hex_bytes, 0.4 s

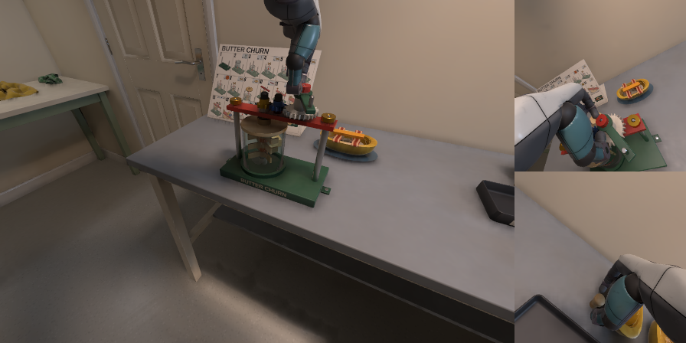R 698 326 414, 0 100 0, 33 0 94, 24, tips 21 27 153, 22 89 155, 9 55 93. L 80 126 436, -1 100 1, -28 0 -96, 17, tips 24 -32 133, 25 -84 135, 9 -54 92. Base. Camera 368, 0 61 79, 100 0 0

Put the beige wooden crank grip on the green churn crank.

7FB801810800800800D077FF81A8048037E0804800800800800800800800800800E03800800800800800800800800800800800800
